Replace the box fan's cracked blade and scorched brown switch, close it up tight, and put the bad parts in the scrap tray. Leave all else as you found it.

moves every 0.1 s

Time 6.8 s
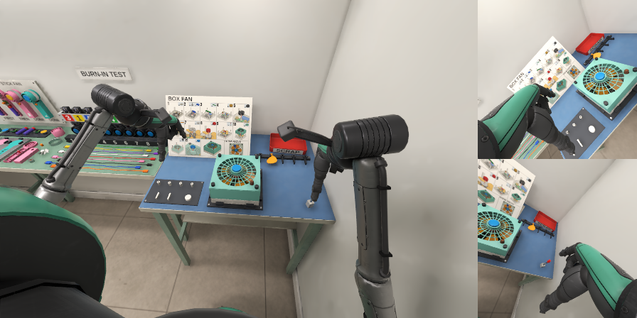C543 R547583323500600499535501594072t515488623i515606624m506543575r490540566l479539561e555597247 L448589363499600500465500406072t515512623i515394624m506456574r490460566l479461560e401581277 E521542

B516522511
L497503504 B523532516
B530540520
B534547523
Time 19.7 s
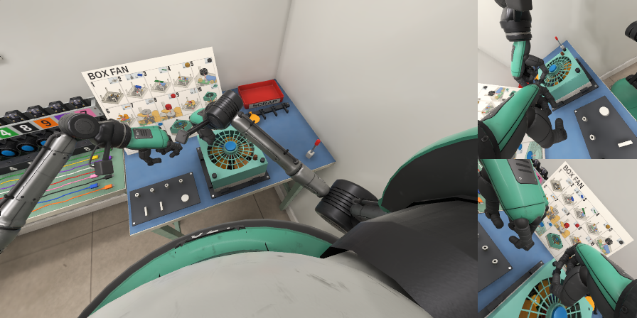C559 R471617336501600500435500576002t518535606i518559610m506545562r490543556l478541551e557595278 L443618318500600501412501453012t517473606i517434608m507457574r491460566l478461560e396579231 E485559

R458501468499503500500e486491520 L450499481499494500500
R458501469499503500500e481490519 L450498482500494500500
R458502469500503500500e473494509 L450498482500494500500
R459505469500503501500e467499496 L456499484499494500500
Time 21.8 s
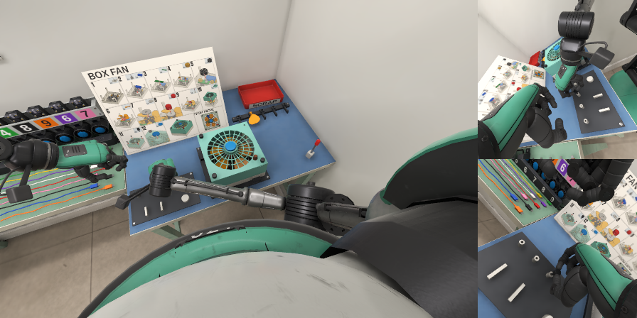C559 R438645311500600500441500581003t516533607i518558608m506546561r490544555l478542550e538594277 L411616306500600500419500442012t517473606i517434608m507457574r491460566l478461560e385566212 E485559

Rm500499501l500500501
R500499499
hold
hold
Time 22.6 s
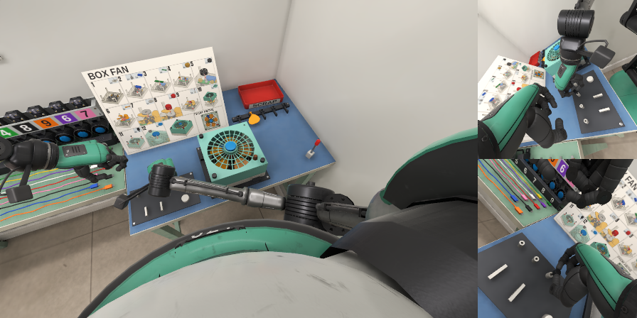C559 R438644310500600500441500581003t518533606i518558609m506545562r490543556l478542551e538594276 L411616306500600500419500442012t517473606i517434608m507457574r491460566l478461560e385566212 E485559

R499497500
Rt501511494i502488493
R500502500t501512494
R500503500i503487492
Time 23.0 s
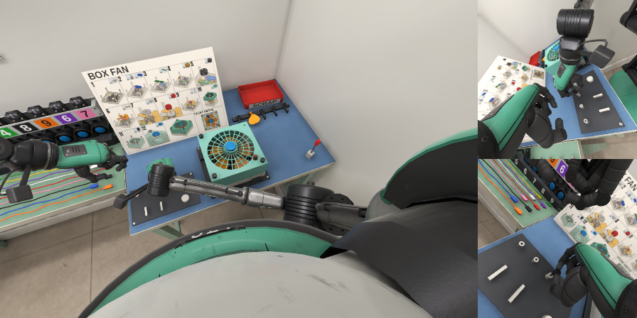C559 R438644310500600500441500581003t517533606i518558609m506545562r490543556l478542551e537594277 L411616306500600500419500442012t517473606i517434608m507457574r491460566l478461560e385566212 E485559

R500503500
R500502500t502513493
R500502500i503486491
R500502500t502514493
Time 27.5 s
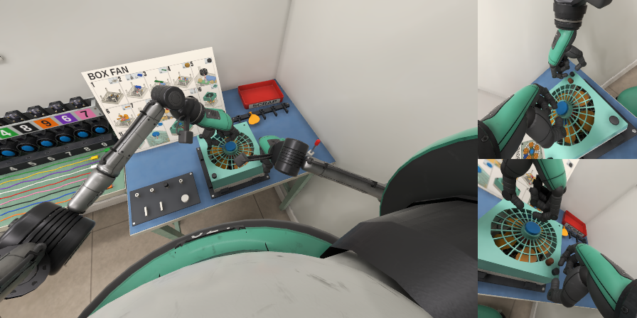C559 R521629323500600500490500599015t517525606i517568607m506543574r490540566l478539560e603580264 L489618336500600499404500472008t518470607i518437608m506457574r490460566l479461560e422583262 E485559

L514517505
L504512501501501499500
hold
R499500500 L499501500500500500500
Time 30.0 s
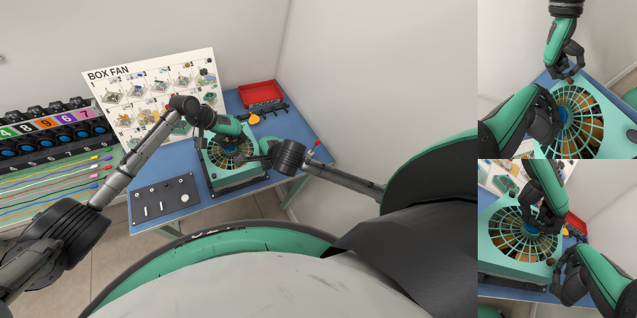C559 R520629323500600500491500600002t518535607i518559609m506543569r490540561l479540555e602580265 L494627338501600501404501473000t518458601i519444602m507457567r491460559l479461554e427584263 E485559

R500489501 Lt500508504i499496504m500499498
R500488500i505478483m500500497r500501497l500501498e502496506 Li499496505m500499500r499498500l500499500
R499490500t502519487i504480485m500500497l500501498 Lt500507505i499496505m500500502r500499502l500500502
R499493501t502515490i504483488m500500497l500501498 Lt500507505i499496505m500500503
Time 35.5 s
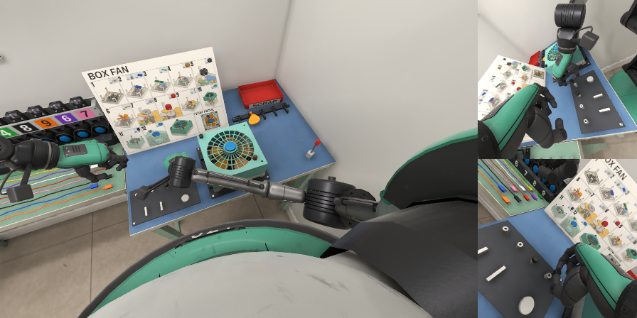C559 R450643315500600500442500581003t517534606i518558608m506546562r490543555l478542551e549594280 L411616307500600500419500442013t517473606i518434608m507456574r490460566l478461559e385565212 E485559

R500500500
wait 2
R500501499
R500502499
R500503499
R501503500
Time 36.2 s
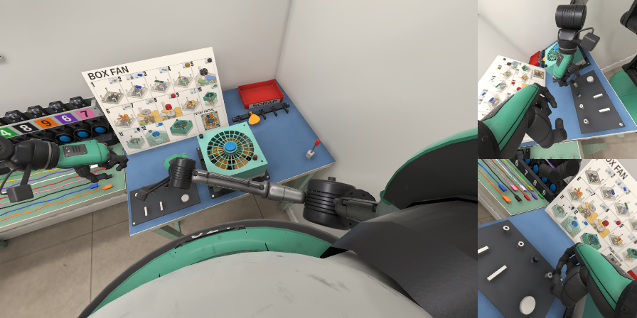C559 R450644315500600500442500581003t517534606i518558608m506546562r490543555l478542551e549594280 L411616307500600500419500442013t517473606i518434608m507456574r490460566l478461559e385565212 E485559

R501503500
hold
R500502500
R500502500
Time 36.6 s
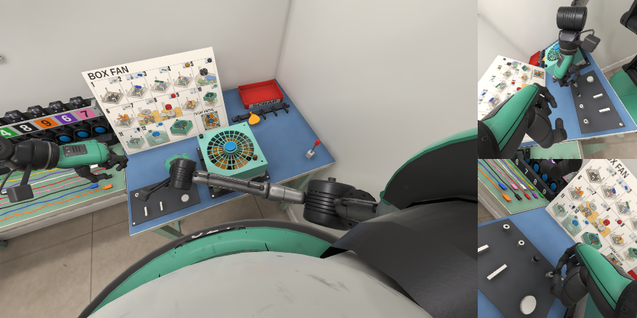C559 R450645315500600500442500581003t517534606i518558608m506546562r490543555l478542551e549594279 L411616307500600500419500442013t517473606i518434608m507456574r490460566l478461559e385565212 E485559

R500502500
R500501500
R500502500
R500502500
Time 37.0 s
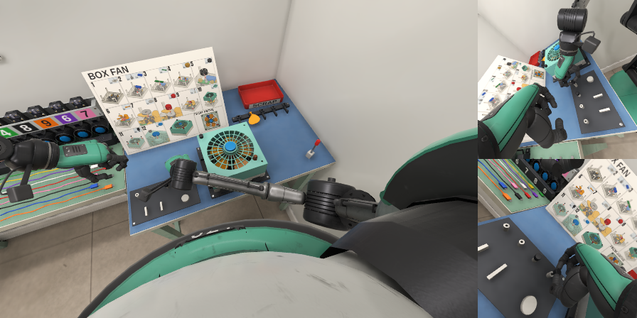C559 R450646315500600500442500581003t517534606i518558608m506546562r490543555l478542551e549594279 L411616307500600500419500442013t517473606i518434608m507456574r490460566l478461559e385565212 E485559

R500503499
R500503499
R500504500
R500504500
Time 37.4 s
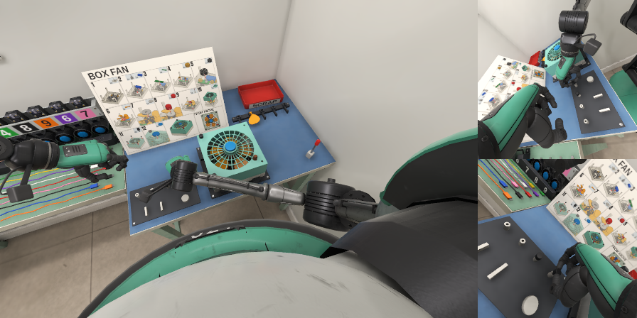C559 R450647315500600500442500581003t517534606i518558608m506546562r490543555l478542551e549594279 L411616307500600500419500442013t517473606i518434608m507456574r490460566l478461559e385565212 E485559

R500504500
R500503500
hold
hold
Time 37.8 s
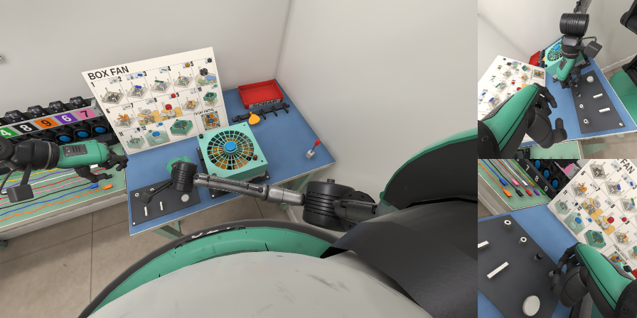C559 R450649315500600500442500581003t518534606i518558608m506546562r490543555l478542551e549595279 L411616307500600500419500442013t517473606i518434608m507456574r490460566l478461559e385565212 E485559

hold
Rt500505497i501495497 Lt500502500i500498500
R501500500500501500500t500501500i500499500
Rt500499500i500501500
Rt500498500i500502500
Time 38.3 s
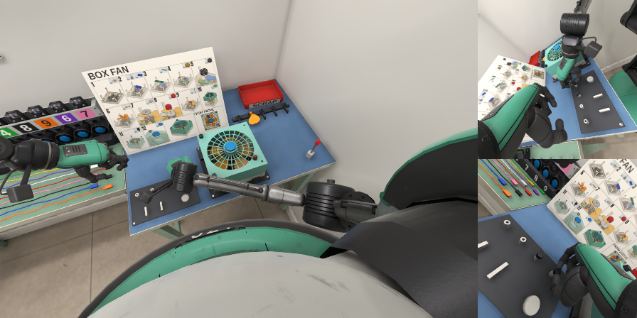C559 R450649315500600500443500582004t518533606i518559609m506546562r490543555l478542551e549595278 L411616307500600500419500442015t517474606i518432608m507456574r490460566l478461559e385565212 E485559

Rt500497500i500502499
R500497500t500497500i500502499
R500485500t499495500i499506499m500499504r500498503l501499503
R500471500500499500500t500497500i499505500m500499506r500498506
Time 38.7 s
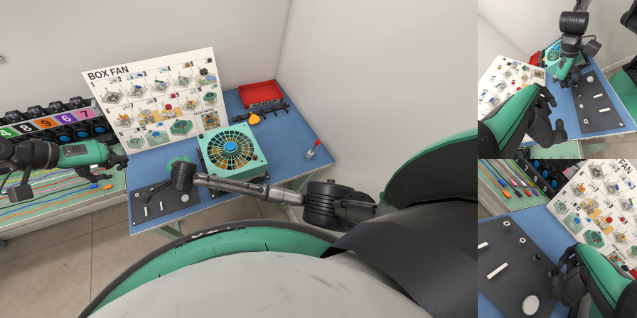C559 R450646315500600500443500582010t517529606i518563608m506545563r490543556l478541551e549595279 L411616307500600500419500442015t517475606i518432608m507456574r490460566l478461559e385565212 E485559

R500459500m500500506r500499504l501498506
R501452501m500500506r500499507l500499504 L502500501
R506450503m500499505l500500503 L511500508500499500500
R514453506500498500500m500499504r500499504l500500502e509494514 L522501517500497500500
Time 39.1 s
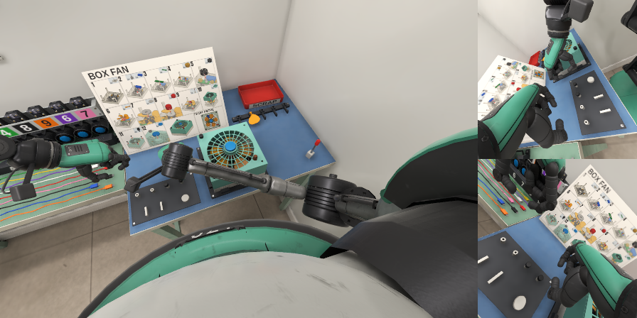C559 R451627316500600500442500582013t518527606i517566608m506544572r490540564l478540557e549593282 L413617308500600500419500441015t517475606i518432608m507456574r490460566l478461559e385566214 E485559

R528466512499492500500m500500502r500500502e526492516 L532501525500495500500
R540480519499487500500m500500502e541491515 L539501530500495500500
R547491522500485500500m500500501l501500501e550488511 L543501532500495500500
R549498522500486500500 L543502531500494500500
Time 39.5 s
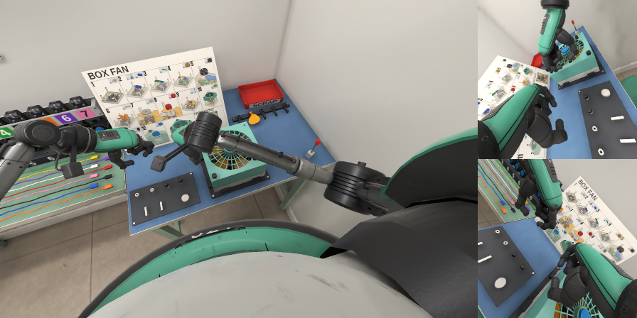C559 R466617322500600500430500571013t518527606i517566608m506544574r490540566l478540558e565589287 L429617320500600499424500436015t517475606i518432608m507456574r490460566l478461559e391574226 E485559

R548500522500486500500 L542501531501494500500
R547501521500486500500l500499501 L541502531501494500500
R546502521500487500500 L541502531501494500500
R542504520499488500500 L542502531501494500500
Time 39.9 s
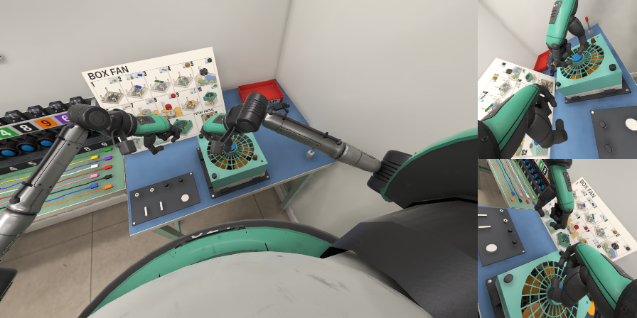C559 R486618332500600500417500555013t518527606i517566608m506544574r490540566l479539560e586581289 L446619334500600499430500429015t517475606i518432608m507456574r490460566l478461559e401581240 E485559

R528512514499492500500 L542502531501494500500
R514517507 L540503530500495500500
R505513501 L532509524500496500500
L523517517501496500500
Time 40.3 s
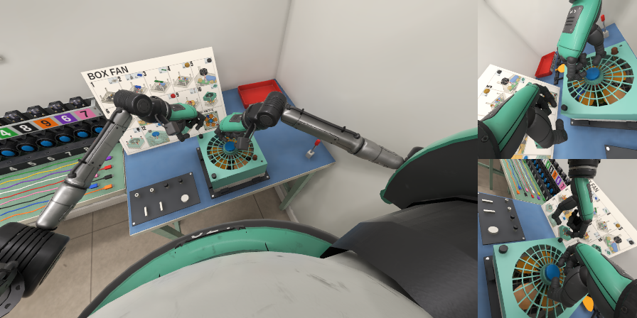C559 R494623335500600499413500549013t518527606i517566608m506544574r490540566l479539560e592578287 L463621346500600499435499424015t517475606i518432608m507456574r490460566l478461559e413584253 E485559

L512522509
L504522503
R499500500 L500515500
hold
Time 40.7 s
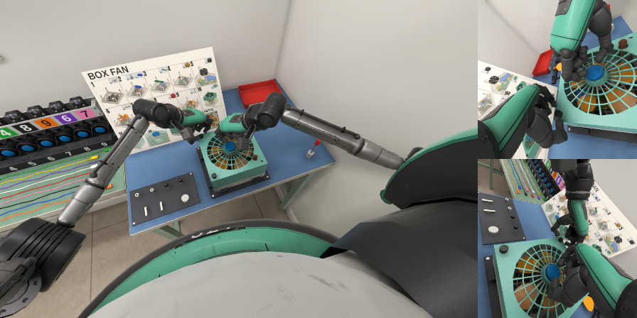C559 R494624336500600499413500549013t518527606i517566608m506544574r490540566l479539560e592578287 L466629349500600500437500423015t517475606i518432608m507456574r490460566l478461559e418585255 E485559

R500500500
hold
hold
R499502500t500502500i500499500 L499501499t500495500i500505500
R498504500t500506498i501494498m500500499r500500499l500501499 L499502498
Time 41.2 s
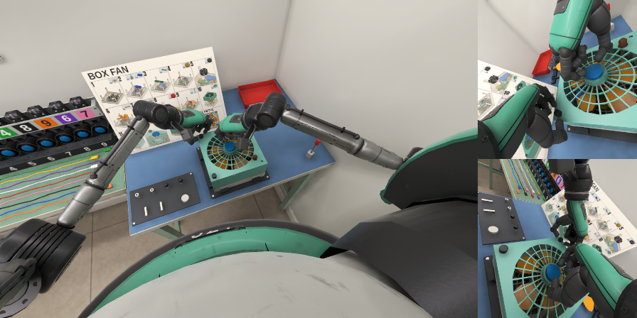C559 R494624336500600500413500549012t518528606i517566608m506544574r490540566l479539560e591578287 L466629349500600500437500423014t517474607i517433608m507456574r490460566l478461559e417586254 E485559

R498506500t500502500i500498500m500500501r499500500l500501500 Li500505500
R499507500t500504499i501496499m500500499 Lt500498500i500505500
R500507500t501511496i502489495m500500497r500500498l501500498 Li500505500
R501509499t500499500i500500501m500500501r501500500l501499500 Lt500498500i500501500
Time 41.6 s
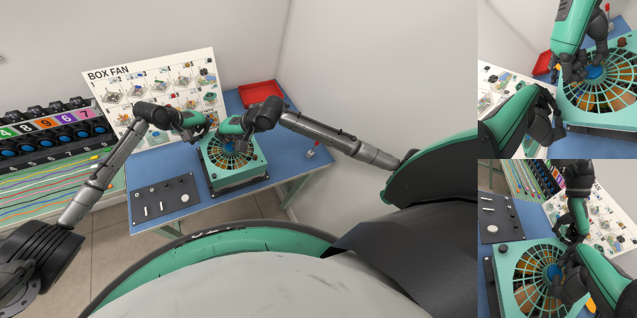C559 R493626336500600500413500549002t518534604i519560605m506543572r490540565l479540559e591579287 L466630348500600500437500423007t517469607i518439608m507456574r490460566l478461559e417586254 E485559

R501511499500500500500t500503499i500496499m500500499r500500499l500500499 Lt500497500i500499500
R501512499t501506498i501495499m500500497r500500497l500500497 Lt500496500
R502512499t500503501i500498501m500500497l501500497 Lt500496500
Rt500500502i499500503m500500497r500500497l501501498
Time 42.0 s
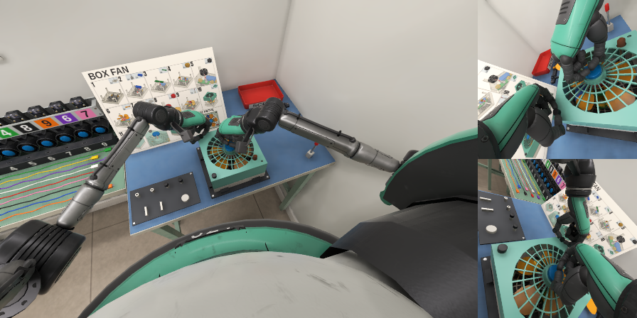C559 R493627336498600501413498549000t518540601i520555602m506543570r490540562l479539556e591579287 L466630349500600500437500423003t517465607i518438608m507456574r490460566l478461559e417586254 E485559

Rt500496503i499503504m500500497r500500497l501501498 Lt500502499
Rt500495504i499504505m500500497l500500498 Lt501494496i501509496m500500498r500500499l501500499
Rt500494504i499505505m500500497r500501497l500500498 Lt502485491i503516491m500500497r500500497l501500497
Ri499506505m500501498r500501499l500501499 Lt503480487i505520486m500500497
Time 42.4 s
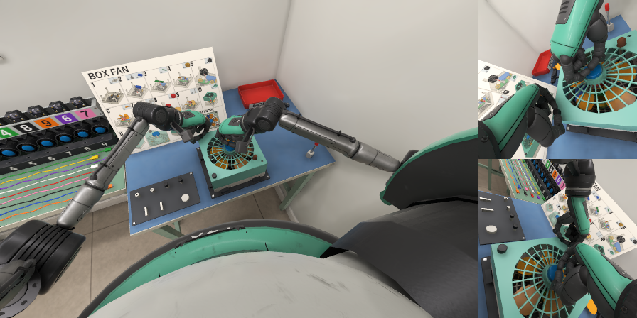C559 R493627336498600500413498549000t518540601i520555602m506543567r490540559l479540554e591579287 L466630348500600500437500423002t517464605i518439608m507456573r490460565l479461558e417586254 E485559

Rt499493504m500501501l500501500 L500499501m500500497r500500497l501500497
Rt499493505m500500503r500500502l500500502 L500497501i505521487m500500497r500500497
Ri498506505m500500504r500500503 L500494501t503480487m500500497r500500497l500500498
Rl500499502 L500491501i505521486m500500497r500500497l500500498
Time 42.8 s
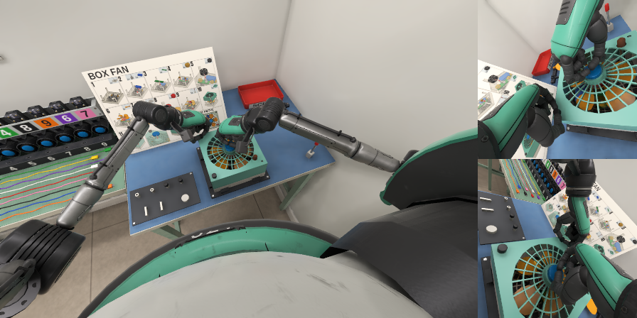C559 R493627336498600500413498549000t518539601i520555602m506544569r490541561l478540555e591579287 L466629348500600500437500423001t518464606i518439609m507456569r490460561l479461555e417586254 E485559

Rt500493505m500500502r500500502l501499502 L500489501i505521485m500500497r500500497l500499498
Rm500500502 L500487501
Rr500500501 L500488500m500500497r500499498l500499498
Rr500500501l500500501 L500488500
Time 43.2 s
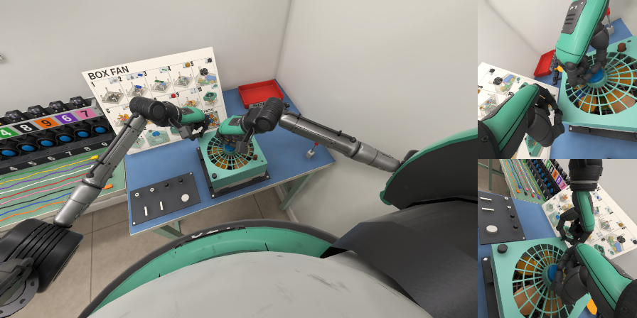C559 R493627336498600500413498549000t518539601i519555602m507544571r490541563l479539557e591579287 L466625349500600501437501423001t517464606i518440609m507456565r491460558l479460553e417585255 E485559

Rm500500501 L500494500t503482488i505519486m500499498r499499498l500499499
Ri499506505 Lt502486491i504516489m500499498l500499499
Lt501491494i502512492m500499498r500499498l500499498
Lt501492495i502510493l500499499
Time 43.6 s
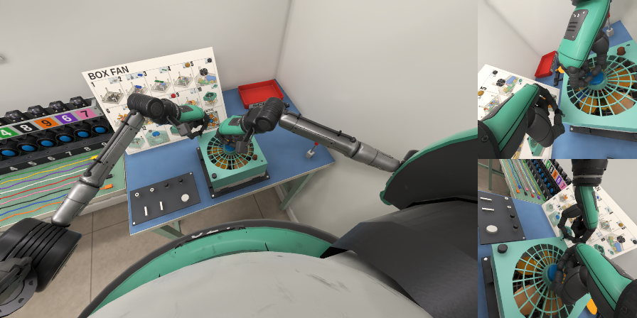C559 R493627336498600500413498549000t518539601i520556602m507544572r490541564l479539558e591579287 L466624348500600500437500423002t517464606i518440608m507455562r490459556l478459551e416585255 E485559

Ri498506505r500500501 Lr500498499
Li502509495
hold
hold
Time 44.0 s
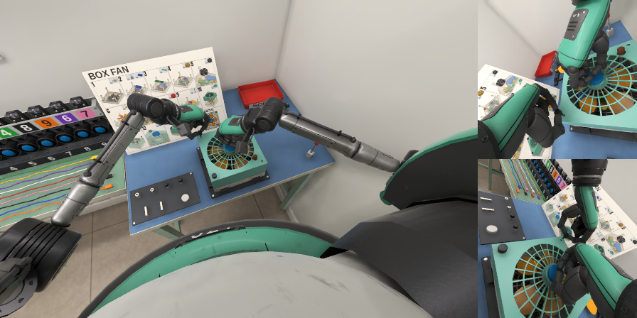C559 R493627336498600500413498549000t518539601i519556602m507544572r491541564l479539558e591579287 L466624348500600500437500423002t517465606i518440608m507455562r490457555l478458550e416585255 E485559

hold
L500500502
L500501502
L500501502
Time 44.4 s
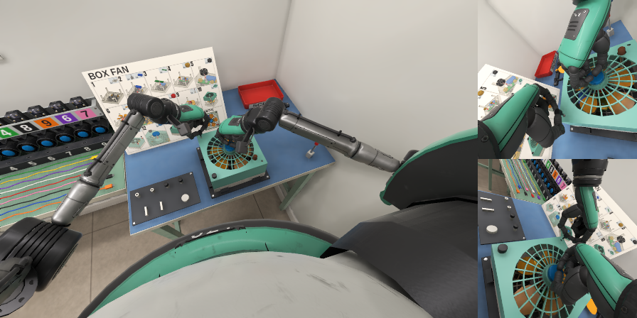C559 R493627336498600500413498549000t518539601i519556602m507544572r491541564l479539558e591579287 L466624349500600500437500423002t517465606i518440608m507455562r490457555l478458550e416585255 E485559

hold
hold
L492493496
L482487489
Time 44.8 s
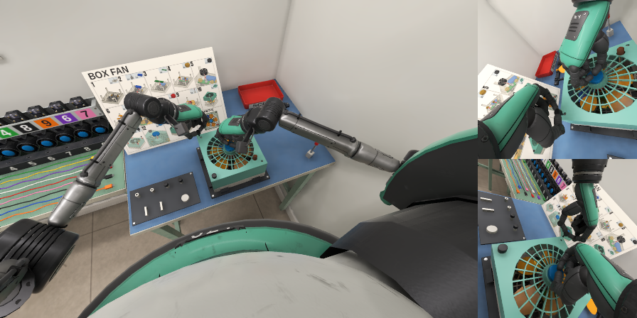C559 R493627336498600500413498549000t518539601i519556602m507544572r491541564l479539558e591579287 L463622347500600501437500423002t517465606i518440608m507455562r490457555l478458550e415584254 E485559

L470490478
L462497470t502488494i502511494m500500501
L458501466t502486492i502513492
L457502466t503484491i503515491
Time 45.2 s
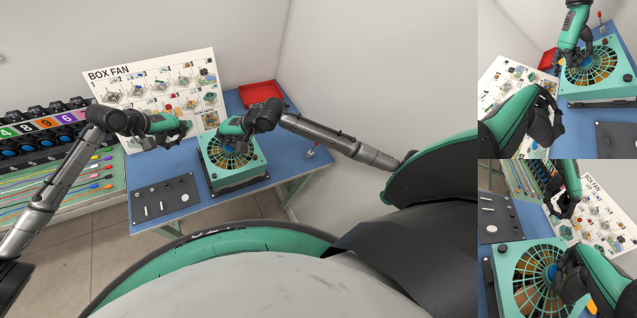C559 R493627336498600500413498549000t518539601i519556602m507544572r491541564l479539558e591579287 L448620334500600501437501423002t517465606i518440608m507455563r490457555l478458550e404583241 E485559

L458502466t503482489i504517489
L458501466t503480488i504518488e476486459
L458501466t503479487i504519487
L458502466t503478486i504520486
